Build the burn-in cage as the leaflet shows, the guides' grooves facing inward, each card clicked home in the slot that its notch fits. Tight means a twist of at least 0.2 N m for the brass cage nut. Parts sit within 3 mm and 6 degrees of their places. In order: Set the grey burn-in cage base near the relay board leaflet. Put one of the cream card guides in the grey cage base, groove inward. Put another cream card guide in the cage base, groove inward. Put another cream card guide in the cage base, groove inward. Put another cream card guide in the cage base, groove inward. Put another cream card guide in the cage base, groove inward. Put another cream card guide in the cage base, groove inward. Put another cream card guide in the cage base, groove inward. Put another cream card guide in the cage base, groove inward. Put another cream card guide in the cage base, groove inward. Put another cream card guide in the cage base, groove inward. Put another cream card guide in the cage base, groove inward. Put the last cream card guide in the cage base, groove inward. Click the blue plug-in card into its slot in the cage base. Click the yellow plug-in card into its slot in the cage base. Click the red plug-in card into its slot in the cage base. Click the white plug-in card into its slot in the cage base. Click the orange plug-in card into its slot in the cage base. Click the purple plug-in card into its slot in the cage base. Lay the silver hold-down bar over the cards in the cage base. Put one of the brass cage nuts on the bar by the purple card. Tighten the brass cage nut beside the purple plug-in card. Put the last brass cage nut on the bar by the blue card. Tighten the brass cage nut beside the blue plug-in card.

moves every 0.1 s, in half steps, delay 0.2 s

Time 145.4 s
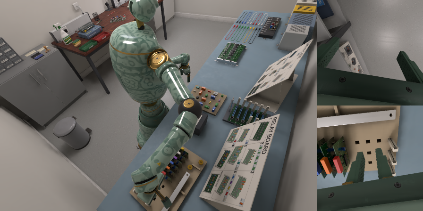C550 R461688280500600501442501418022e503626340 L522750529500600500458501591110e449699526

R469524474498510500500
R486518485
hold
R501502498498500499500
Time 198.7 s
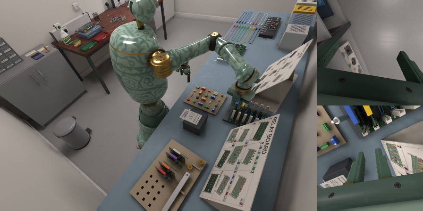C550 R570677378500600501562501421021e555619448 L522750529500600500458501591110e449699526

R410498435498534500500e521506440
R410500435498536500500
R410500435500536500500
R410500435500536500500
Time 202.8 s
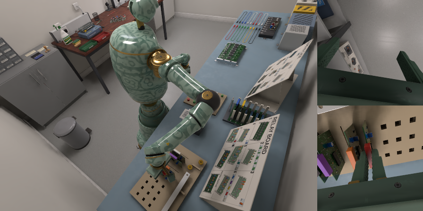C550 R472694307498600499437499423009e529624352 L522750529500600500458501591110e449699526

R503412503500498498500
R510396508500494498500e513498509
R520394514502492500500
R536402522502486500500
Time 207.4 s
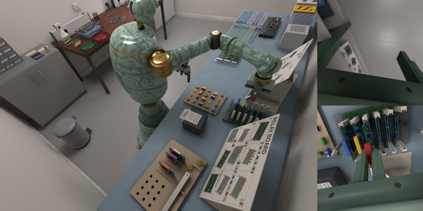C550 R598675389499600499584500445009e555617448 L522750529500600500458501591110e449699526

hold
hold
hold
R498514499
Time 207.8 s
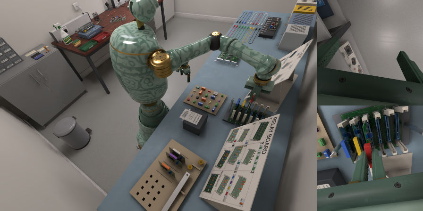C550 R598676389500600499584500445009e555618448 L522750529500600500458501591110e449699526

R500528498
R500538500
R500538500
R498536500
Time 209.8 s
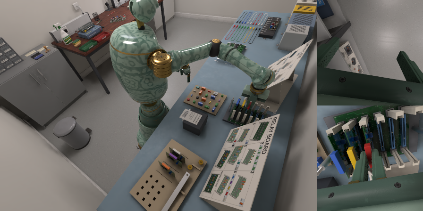C550 R598690389500600500584500445009e555628448 L522750529500600500458501591110e449699526

hold
R498498500500500500500
hold
R500486500
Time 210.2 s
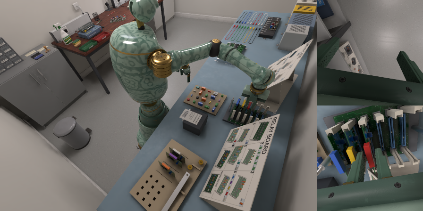C550 R598690389500600500584500445021e555628448 L522750529500600500458501591110e449699526

R500466500
R486450491500508500500
R458446477500522500500
R434456464500534500500
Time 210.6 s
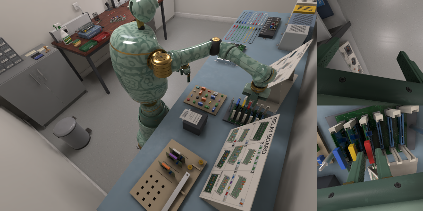C550 R596683387500600499581500442021e555624448 L522750529500600500458501591110e449699526

R417472454500540500500
R407484448500542500500e503496493
R403492447500542502500
R403496445500542502500
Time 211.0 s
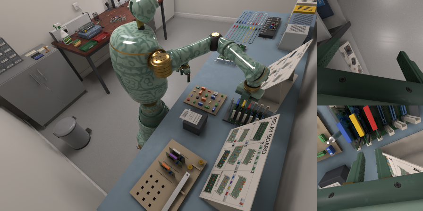C550 R578677378501600499561499421021e555619448 L522750529500600500458501591110e449699526

R405498445500542502500
R405498447500544500500
R403500447498544500500
R403502447499542502500
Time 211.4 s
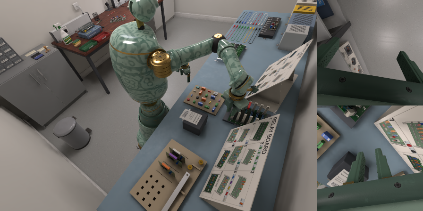C550 R560677368500600500537500407021e558618441 L522750529500600500458501591110e449699526

R405502447500542502500
R405504447500542500500
R405504447500542500500e510510413
R405504447499542502500
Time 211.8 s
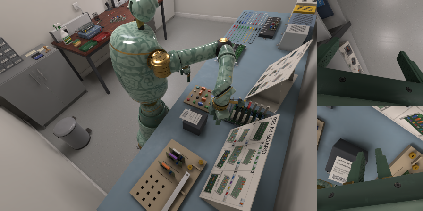C550 R537677355500600500502500400021e561618426 L522750529500600499458501591110e449699526

R407506446499542502500
R405508447500542500500
R405510447500542500500
R405512447499542502500
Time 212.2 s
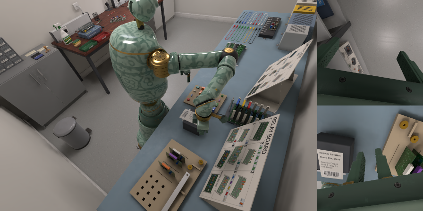C550 R517679344500600500471500404021e561620405 L522750529500600499458501591110e449698526

R407514448499540502500
R415520452498538500500e466524407
R424524458500534500500e465524420
R445526468500526500500
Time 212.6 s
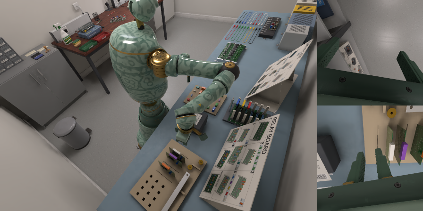C550 R498683333499600500444499417021e555623383 L522750529500600500458501591110e449698526

R467526481498516500500
R486520493
R496508499
hold
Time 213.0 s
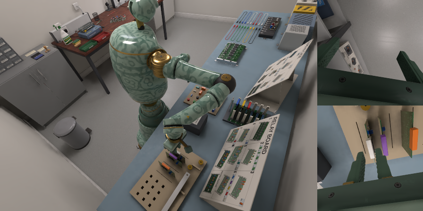C550 R492687330500600499436499423021e550626374 L522750529500600500458501591110e449699526

hold
R500512500500500502500
R499526502
R499530502
R498528500
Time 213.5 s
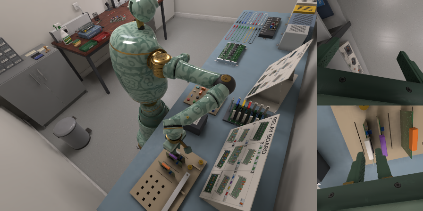C550 R492690330499600499436499423021e550628374 L522750529500600500458501591110e449699526

R500522500
R500514500500498502479
R500506500
R500502500500500500500
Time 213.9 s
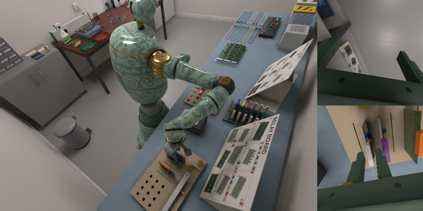C550 R491695330498600499437498423012e550629374 L522750529500600500458501591110e449699526

hold
R500498500
R500482500
R502462501500498500500
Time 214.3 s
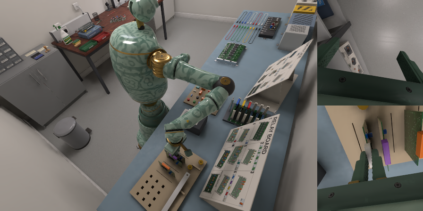C550 R491695330498600499437498423009e550629374 L522750529500600500458501591110e449699526

R521442511500490500500
R547432524500480500500
R570438535500470498500e538474573
R584452542501464498500
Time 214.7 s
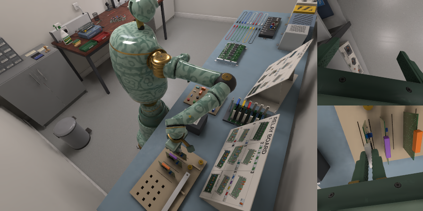C550 R496684332498600499443498418009e553625380 L522750529500600500458501591110e449699526

R589464545502462500500
R593468546502460500500
R593470546502460500500
R593472546502460500500
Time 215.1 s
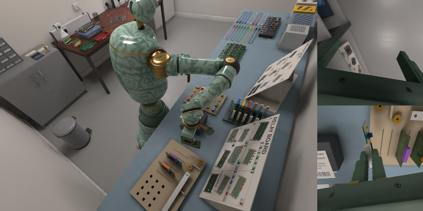C550 R515676341498600499467498406009e560620400 L522750529500600500458500591110e449699526

R593474546502460500500
R594476548501460498500e500488588
R594476548500460498500e494492579
R593478546500460500500e490488572
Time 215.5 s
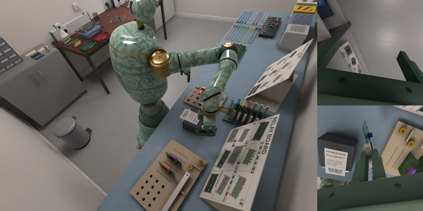C550 R538670353499600499500499400009e562615420 L522750529500600500458501591110e449699526

R593478546502460500500
R593480546502460500500
R595480545501458498500
R593482546500458498500
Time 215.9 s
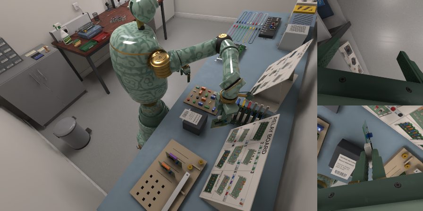C550 R558665362498600499530500405009e559612434 L522750529500600500458501591110e449699526

R594482548500460500500
R594486548502460500500
R596488547502458500500
R595492545500460498500
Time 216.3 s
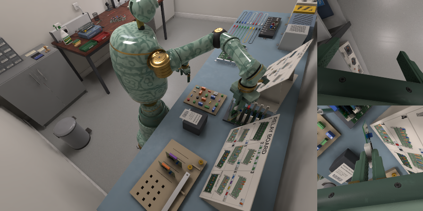C550 R579662372498600499557501418009e557609441 L522750529500600500458501591110e449699526

R595500545500460498500e502510500
R593510544502460500500e504518493
R576526535502468500500
R555538526501476498500
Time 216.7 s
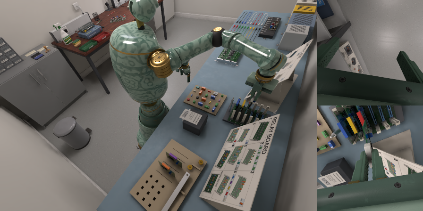C550 R599663382498600499579501439009e557611442 L522750529500600500458501591110e449698526

R530540513500486498500
R509534504
R500518498
R498504499
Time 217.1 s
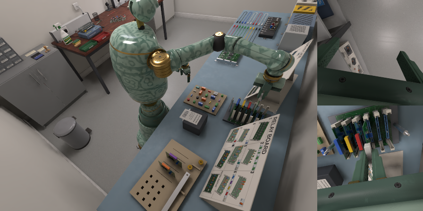C550 R604671385499600499584501446009e558616441 L522750529500600500458501591110e449699526

hold
R498500499
hold
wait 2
R498498499
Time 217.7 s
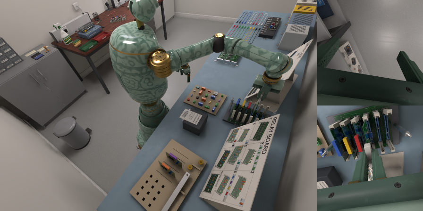C550 R604671385499600499584501445009e558617441 L522750529500600500458501591110e449699526

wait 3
R500502500
R498506500501500498500
R498510500
R498510500
R498510500
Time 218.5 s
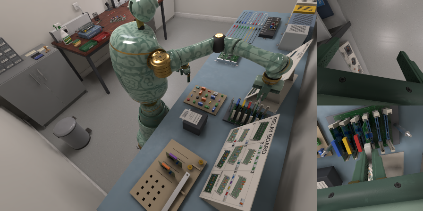C550 R604672385500600500584500445009e558618441 L522750529500600500458501591110e449699526

R498510500
R500510500
R500508500
R500506500
